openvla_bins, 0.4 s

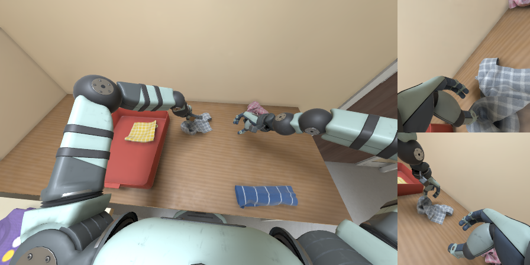R 174 -24 586, -40 50 77, -12 -86 49, 40, tips 12 13 105, 20 65 106, 5 66 106, -8 34 55. L -56 -78 745, 0 57 82, -8 82 -57, 36, tips 13 -15 104, 20 -64 105, 6 -63 105, -9 -33 56. Base. Head 5 55. Camera 638, 0 -57 -82

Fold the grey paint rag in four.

136 131 114 122 114 157 127 128 128 128 128 128 128 128 128 128 128 128 128 128 134 139 128 126 125 114 128 128 128 128 128 128 128 128 128 128 128 128 128 128 128 128 128
